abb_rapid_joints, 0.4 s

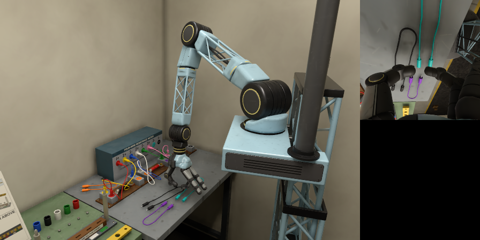R joints 45 62 17 129 -102 10 -100, 423 -156 56, -5 16 -99, -97 22 8, 19, tips 0 -22 158, 30 125 157, 0 20 160, -30 125 157. Torso joints 736. Base. Camera 78 1042 832, 26 -91 -32, -96 -28 1
MoveAbsJ [45.4,61.9,17.3,129.0,-101.7,9.5,-100.4], vmax, fine, tool0;
g_MoveTo 19.3;
Set_thumb [0.0,-22.4,157.8];
Set_index [30.3,124.6,157.1];
Set_middle [0.0,20.3,159.9];
Set_ring [-30.3,124.9,156.7];
Set_torso [736.1];
Set_base [0.0,0.0,0.0];

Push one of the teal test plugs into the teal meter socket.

MoveAbsJ [48.2,64.9,19.1,127.9,-107.4,12.2,-97.5], vmax, fine, tool0;
Set_thumb [0.0,-21.9,157.5];
Set_index [30.3,124.6,157.2];
Set_middle [0.0,20.2,160.0];
Set_ring [-30.3,124.3,156.5];
